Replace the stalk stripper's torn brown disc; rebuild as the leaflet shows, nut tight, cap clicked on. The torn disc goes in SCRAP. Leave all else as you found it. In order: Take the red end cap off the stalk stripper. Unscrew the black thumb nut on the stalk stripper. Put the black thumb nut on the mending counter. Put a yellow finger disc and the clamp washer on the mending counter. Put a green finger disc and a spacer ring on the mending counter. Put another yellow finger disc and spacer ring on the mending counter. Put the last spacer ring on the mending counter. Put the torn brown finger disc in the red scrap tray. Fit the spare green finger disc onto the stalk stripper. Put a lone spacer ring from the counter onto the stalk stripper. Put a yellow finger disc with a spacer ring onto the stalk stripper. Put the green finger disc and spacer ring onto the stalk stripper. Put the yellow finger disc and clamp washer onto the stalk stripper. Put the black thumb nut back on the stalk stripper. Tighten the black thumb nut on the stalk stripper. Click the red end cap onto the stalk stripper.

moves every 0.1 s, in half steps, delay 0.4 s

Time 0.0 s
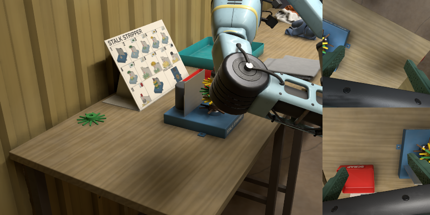C525 R581593586500600500467500406110e657544600 L549588489499600500468500405110e538569421

hold
B498502502
B494508508
B487515517
B481522525
B477528530
B474531533
B472532535
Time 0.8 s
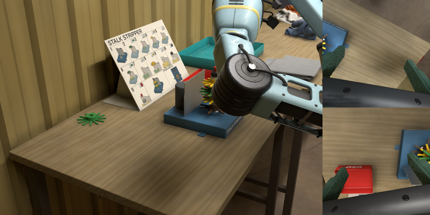C525 R580594584500600500469500405110e657544599 L550589485500600500469500405110e539569418

B473531534
B476528531
B480523526
B486517519
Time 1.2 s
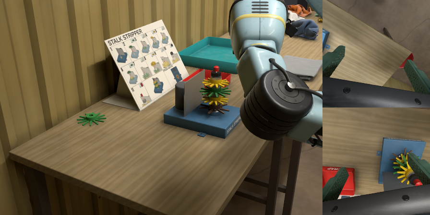C525 R576593561500600500478500403110e651544585 L555588460500600500478500402110e549569395

B492510510
hold
hold
hold
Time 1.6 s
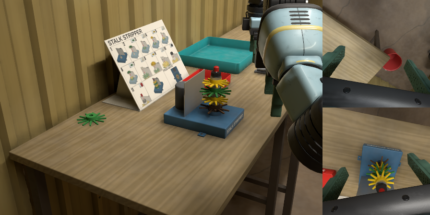C525 R575593539500600500486500401110e647544569 L562588437499600500487500401110e563569371

hold
hold
hold
hold
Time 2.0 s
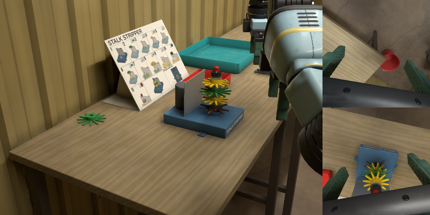C525 R574594537500600500487500401110e646544566 L563588435499600500488500401110e566569366

hold
R492492502500506500500
R483484506500516500479
R461480516500532500500
R440480525500550500460
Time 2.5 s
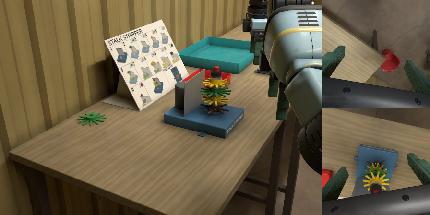C525 R574593537500600500487500401110e646544566 L563588435499600500488500401110e565569366

R421484532500572500469e436488468
R410488535502584500500e422508476
R414496534502578500500e419522483
R427504529500562502500e435524485
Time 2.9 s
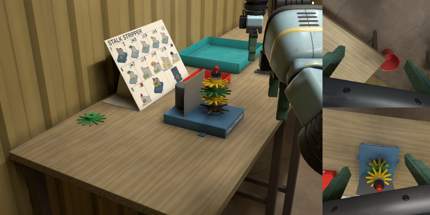C525 R570591539500600500475500403093e643542563 L563588435499600500488500401110e565569366

R451510520500542502500e456520490
R472512513500522502500e476514496
R489508505500508502500e490508500
R496504501500502500500
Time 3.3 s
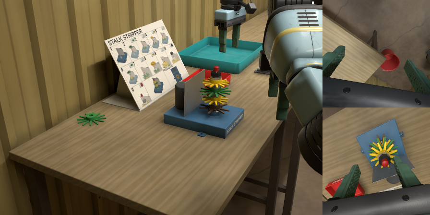C525 R552588545501600500428501431062e628542558 L563588435499600500488500401110e565569366

hold
hold
R501512498500500500476
R501526498
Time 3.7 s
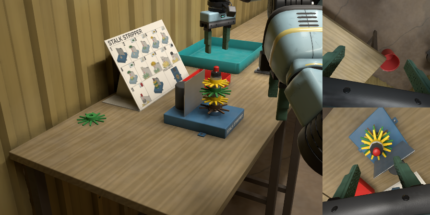C525 R545590548500600500415500447062e621545556 L563588435499600500488500401110e565569366

R501546498
R503558497
R502554500
R500542498
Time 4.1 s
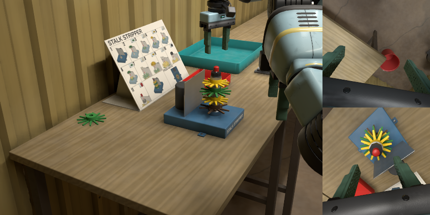C525 R545591548500600500415500448062e621546556 L563588435499600500488500401110e565569366

R500532498
R502526500
hold
R500504500
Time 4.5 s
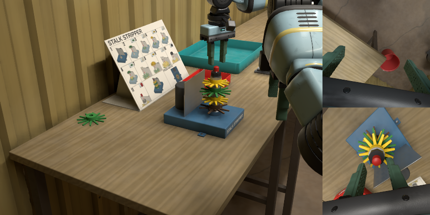C525 R545602548501600500415500448038e621549559 L563588435499600500488500401110e565569366

R500500500
R500500500500500500462
hold
R500500500
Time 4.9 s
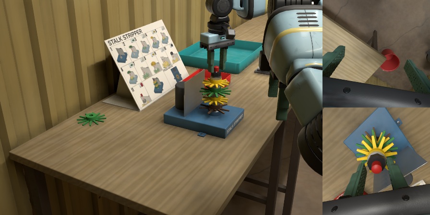C525 R545607548500600500415500448038e621550560 L563588435499600500488500401110e565569366

hold
hold
hold
hold
hold
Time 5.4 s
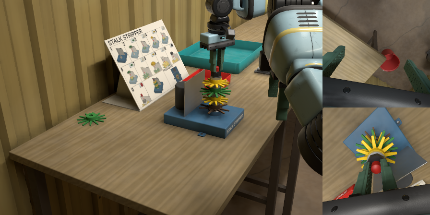C525 R545607547500600500415500448017e621550560 L563588435499600500488500401110e565569366

R500496500
R500490500
R500480500
R500472500
R500478500
R500480500
R500488500
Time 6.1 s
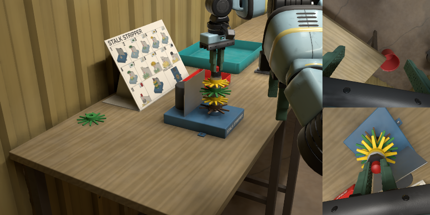C525 R545607548501600500415500448017e621550560 L563589435500600500488500401110e565569366

hold
hold
R504498493500502500500
R512500483500504500500
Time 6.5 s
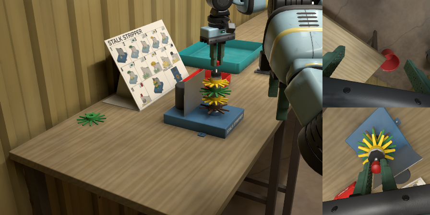C525 R545602548500600500415500448017e622549559 L563588435499600500488500401110e565569366

R527518467500512500500
R536540454500518500500
R541560449500524500500
R540574447500530500500
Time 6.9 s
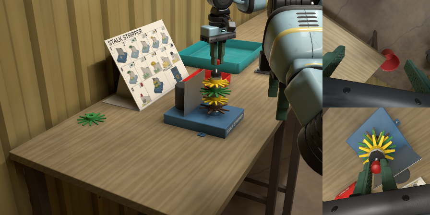C525 R546601546500600500414500449017e622548559 L563588435499600500488500401110e565569366

R539580449498534500500
R537582452498534500500
R536586456498534500500
R533590457500534498500e484512502
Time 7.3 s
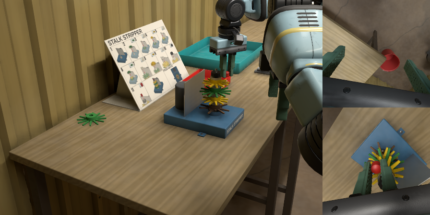C525 R554611537500600500408500462017e626548561 L563588435499600500488500401110e565569366

R531592459500534498500e475528506
R528592464500532500500e472530505
R524588471498526500500e469530501
R519580477498520500500e470536505
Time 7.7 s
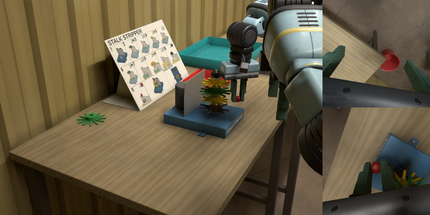C525 R562629527500600500401500487017e626548562 L563588435499600500488500401110e565569366

R511562487500514500500e477534506
R503542495
R500526498
R500516500
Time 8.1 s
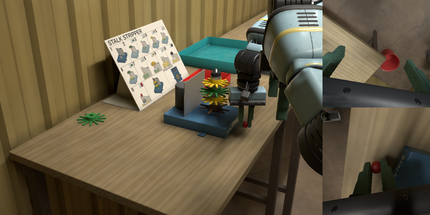C525 R567648520501600499400501508017e620554562 L563588435499600500488500401110e565569366

R500510502
hold
hold
hold
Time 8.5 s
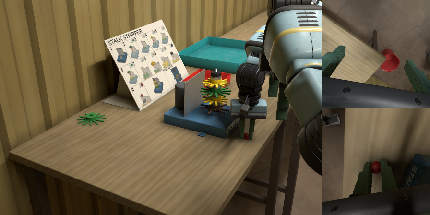C525 R568657518501600500401501513017e615559562 L563588435499600500488500401110e565569366

R500502502
R500500502500500500515
R500500500500500500510
R500500500
hold
R500496500500500500511
